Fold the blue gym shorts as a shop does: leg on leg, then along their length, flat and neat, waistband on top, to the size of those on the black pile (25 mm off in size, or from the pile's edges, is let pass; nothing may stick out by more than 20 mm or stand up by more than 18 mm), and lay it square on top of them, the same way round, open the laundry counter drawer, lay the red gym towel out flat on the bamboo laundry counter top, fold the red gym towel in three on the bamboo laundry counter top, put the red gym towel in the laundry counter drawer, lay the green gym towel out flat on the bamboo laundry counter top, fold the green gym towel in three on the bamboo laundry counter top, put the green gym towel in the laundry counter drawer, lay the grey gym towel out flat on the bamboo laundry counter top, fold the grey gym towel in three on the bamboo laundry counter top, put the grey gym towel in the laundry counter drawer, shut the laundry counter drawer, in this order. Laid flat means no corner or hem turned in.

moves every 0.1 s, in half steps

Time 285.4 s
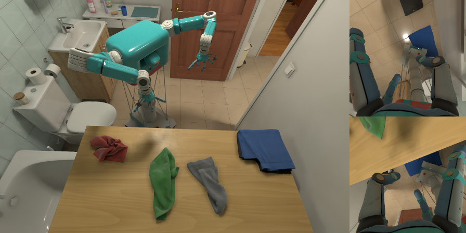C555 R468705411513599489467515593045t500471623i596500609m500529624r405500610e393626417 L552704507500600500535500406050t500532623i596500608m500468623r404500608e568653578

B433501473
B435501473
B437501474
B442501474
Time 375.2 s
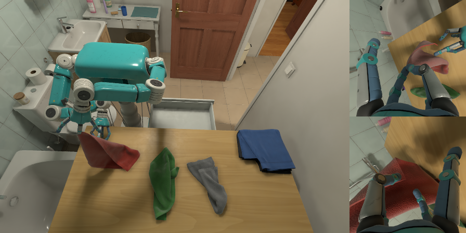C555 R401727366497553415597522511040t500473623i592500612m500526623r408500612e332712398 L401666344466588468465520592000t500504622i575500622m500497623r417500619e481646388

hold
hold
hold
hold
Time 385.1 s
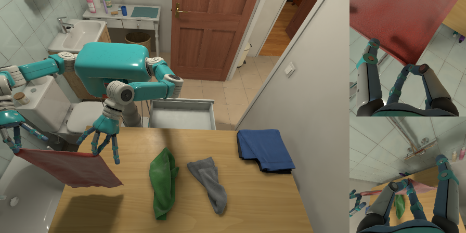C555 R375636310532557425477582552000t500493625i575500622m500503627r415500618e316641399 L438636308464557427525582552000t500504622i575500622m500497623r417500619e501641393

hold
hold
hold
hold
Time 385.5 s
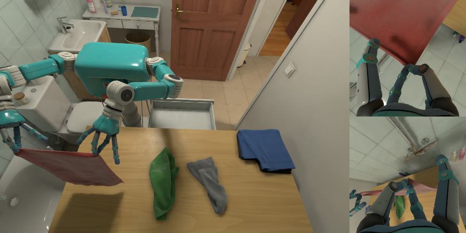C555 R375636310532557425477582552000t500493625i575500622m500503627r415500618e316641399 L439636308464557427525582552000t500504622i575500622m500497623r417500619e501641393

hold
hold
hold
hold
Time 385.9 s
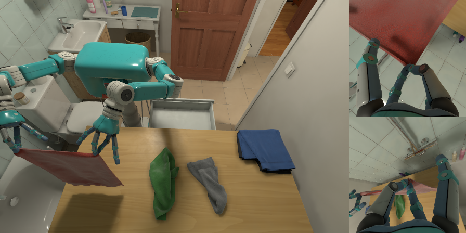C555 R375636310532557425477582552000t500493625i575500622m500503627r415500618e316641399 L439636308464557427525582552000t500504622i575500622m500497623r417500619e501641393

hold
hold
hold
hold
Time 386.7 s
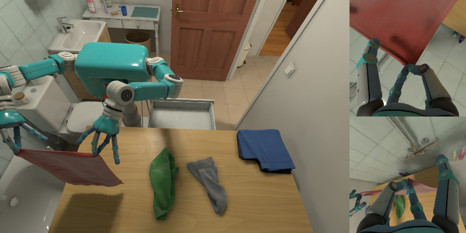C555 R375636310533557425477582552000t500493625i575500622m500503627r415500618e316641399 L439636308464557427525582552000t500504622i575500622m500497623r417500619e501641393

hold
hold
hold
hold
hold
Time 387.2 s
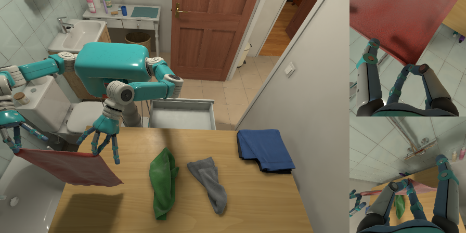C555 R375636310532557425477582552000t500493625i575500622m500503627r415500618e316641399 L439636308464557427525582552000t500504622i575500622m500497623r417500619e501641393

hold
hold
hold
hold
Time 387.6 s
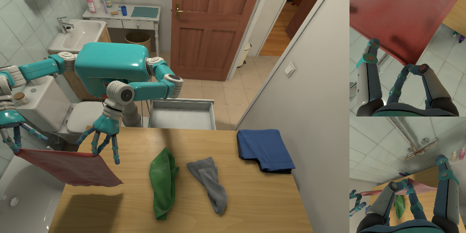C555 R375636310532557425477582552000t500493625i575500622m500503627r415500618e316641399 L439636308464557427525582552000t500504622i575500622m500497623r417500619e501641393

hold
hold
E500504
E500524
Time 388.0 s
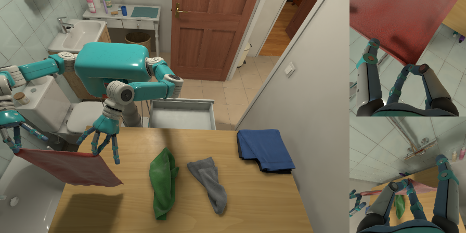C555 R375636310532557425477582552000t500493625i575500622m500503627r415500618e316641399 L439636308464557427525582552000t500504622i575500622m500497623r417500619e501641393

E500555
E500585
E500599
E500593
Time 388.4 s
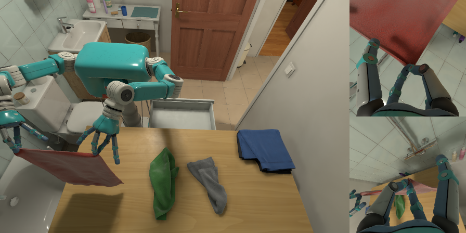C555 R375636310532557425477582552000t500493625i575500622m500503627r415500618e316641399 L439636308464557427525582552000t500504622i575500622m500497623r417500619e501641393

E500565
hold
hold
hold
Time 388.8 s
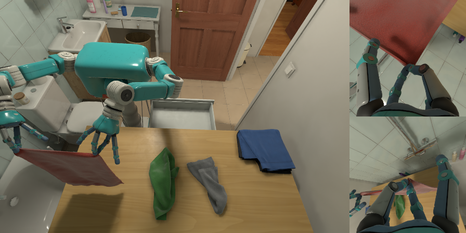C555 R375636310532557425477582552000t500493625i575500622m500503627r415500618e316641399 L439636308464557427525582552000t500504622i575500622m500497623r417500619e501641393

hold
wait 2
R504496492498502498500 L506496492496498500500
R509498480494504498500 L509498480494496502500
R513500474492504498500 L513502474492496502500
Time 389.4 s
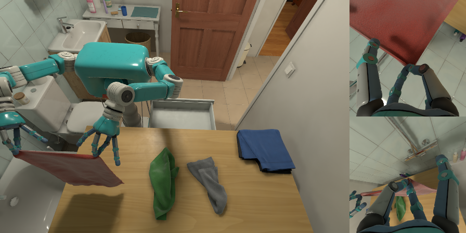C555 R376636308532555423479583551000t500493625i575500622m500503627r415500618e318641398 L439636306464556425524583550000t500504622i575500622m500497623r417500619e501642393

R513502474492504498500 L513502472492496502500
R511502474492506496500 L511502474492496504500
R509504472492506496500 L511504474490494504500
R509508472492506496500 L511508472490494502500
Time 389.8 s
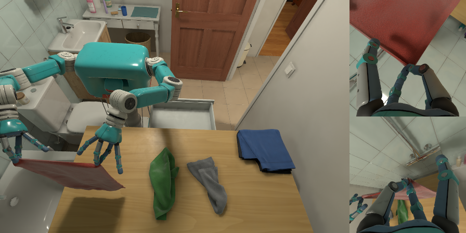C555 R379637301530550419483587547000t500494625i575500622m500503627r415500618e322643396 L442637299466550420520587546000t500504622i575500622m500497623r417500619e501644392

R509510472490506496500 L511510472490494502500
R507512472488508496500 L507512472490494504500
R505514474490508498500 L505512474490494504500
R503516474492506498500 L505514474492494504500
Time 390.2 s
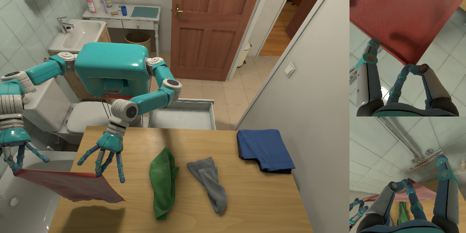C555 R380640294527543414487590541000t500494625i575500622m500503627r415500618e326645394 L444640292468543416516590540000t500504622i575500622m500497623r417500619e500647390

R499518474494504498500 L501520474494496502500
R499526478 L499526476496498500500
R497532482 L499532482
R500534496502500500500 L502534496502500500500
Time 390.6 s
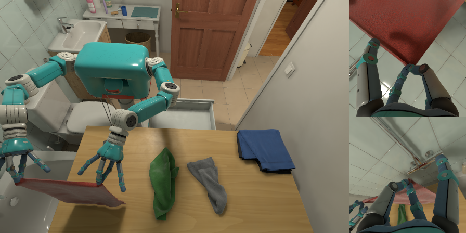C555 R380646288525541412489591539000t500494625i575500622m500503627r415500618e328649392 L444646287469541414514591538000t500504622i575500622m500497623r417500619e498651389

R500530510506500502500 L502532510506500498500
R499530524510500504500 L503528524510500496500
R499530532510498504500e476500503 L501530530510500496500
R501530532510498504500 L501530530510500496500
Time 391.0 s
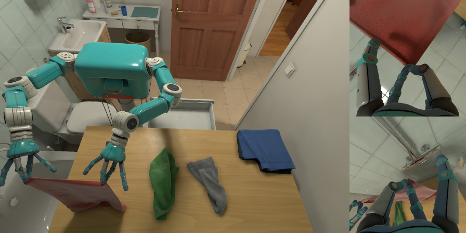C555 R381654292525547415486588545000t500494625i575500622m500503627r415500618e324651392 L444654290470547417516588544000t500504622i575500622m500497623r417500619e502653389

R501528530510498504500 L501530530512500496500
R499528528512498504500 L503528530512502496500
R501528530512498502500 L501528530510502496500t500481486
R501526530510498502500 L501526528510502496500
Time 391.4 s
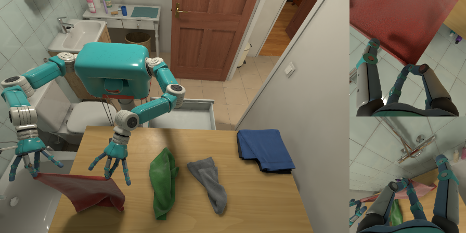C555 R381661298525554420484584552000t500494625i575500622m500503627r415500618e320652393 L444661297471554421520584550000t500504621i575500622m500497623r417500619e506654390

R501524530510498504500 L501524528510502498500
R501524530510498504500 L501524530510502498500
R501524528510498504500 L503524530510502496500
R501522528510498504500 L503522528510502496500
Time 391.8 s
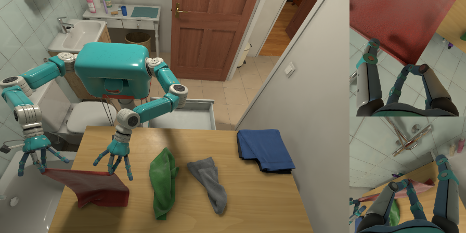C555 R381668304525561425481579558000t500493625i575500622m500503627r415500618e317653394 L444668303471561426523579556000t500504621i575500622m500497624r417500619e509656391

R501522528510498504500 L501522526510502496500
R501520526508498502500 L501520526508500496500
R501518526508498502500 L501518526508500498500
R501516526508500502500 L501516526508502498500
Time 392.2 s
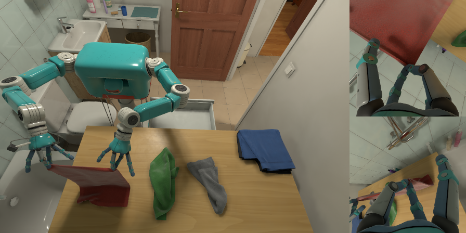C555 R381673310524566429479575563000t500493625i575500622m500503627r415500618e315655394 L445673308472566430525575561000t500504621i575500622m500497624r417500619e512656392

R501514524508500504500 L501514524508502498500
R501514522506498504500 L501514522506502498500
R501510520506498502500 L501512520506500498500
R498504514 L500506514504500498500
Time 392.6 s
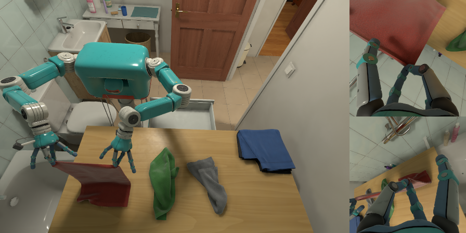C555 R381677314523570433477571566000t500493625i575500622m500503627r415500618e313655395 L445677312473570434527571565000t500504621i575500622m500497624r417500619e514657393

hold
hold
R500498502
hold
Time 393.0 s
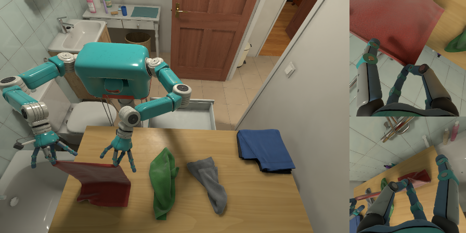C555 R381677315523571433477571567000t500493625i575500622m500503627r415500618e313655395 L445677313473571435527571565000t500504621i575500622m500496624r417500619e514657393

hold
hold
hold
hold
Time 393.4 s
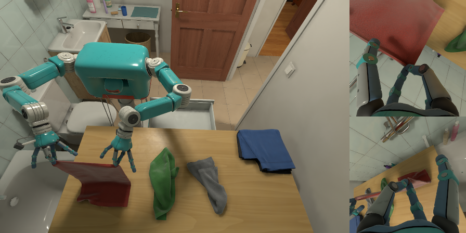C555 R381677315523571433477571567000t500493625i575500622m500503627r415500618e313655395 L445677313473571435527571565000t500504621i575500622m500496624r417500619e514657393

hold
hold
hold
hold
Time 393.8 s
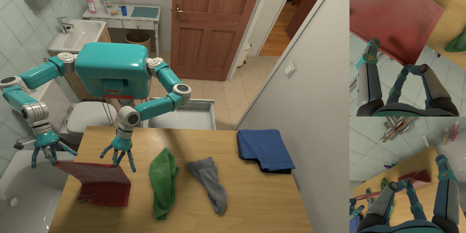C555 R381677315523571433477571567000t500493625i575500622m500503627r415500618e313655395 L445677313473571435527571565000t500504621i575500622m500496624r417500619e514657393

hold
hold
hold
hold
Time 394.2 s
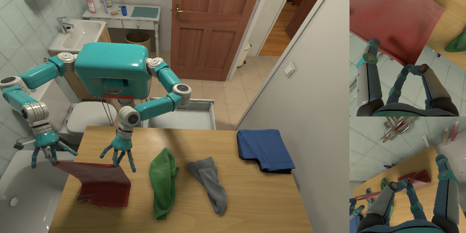C555 R381677315523571433477571567000t500493625i575500622m500503627r415500618e313655395 L445677313473571435527571565000t500504621i575500622m500496624r417500619e514657393

hold
hold
hold
hold
Le498528494
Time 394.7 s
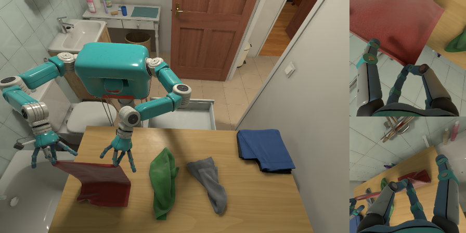C555 R381677315523571433477571567000t500493625i575500622m500503627r415500618e313655395 L445677313473570434527571565000t500504621i575500622m500496624r417500619e514657393

Le490548486
R500496502 Le490552488
Le486550486
Le480552489
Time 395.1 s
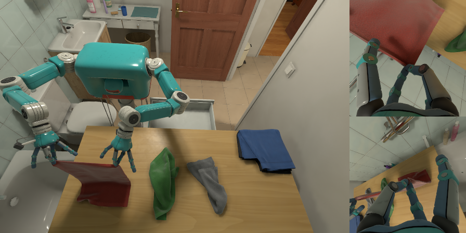C555 R381677315523571433477571567000t500493625i575500622m500503627r415500618e313655395 L445677313473571435527571565000t500504621i575500622m500496624r417500619e511667390

Le476552489
Le474548491
Le470548491
Le466544491
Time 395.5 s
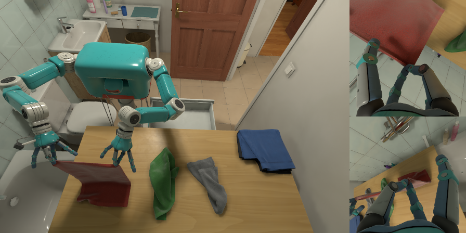C555 R381677315523571433477571567000t500493625i575500622m500503627r415500618e313655395 L445677313472571435527571565000t500504621i575500622m500496624r417500619e505678388

Le462544493
R500502508 L500504508500500498500
R500512516502498502500 L500512516502500498500
R501518522504498502500 L503516522504502498500
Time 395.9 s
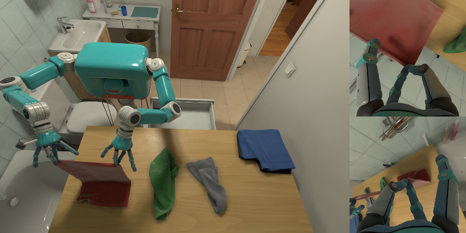C555 R381679317523572434476570567000t500493625i575500622m500503627r415500618e312656395 L445679315473571436528570566000t500504621i575500622m500496624r417500619e501685388

R501518524504498502500 L501520524504502498500
R501520526504498502500 L501522526504502498500
R501522528506498502500 L501522528504502498500
R501524528506496502500 L501524528506502498500
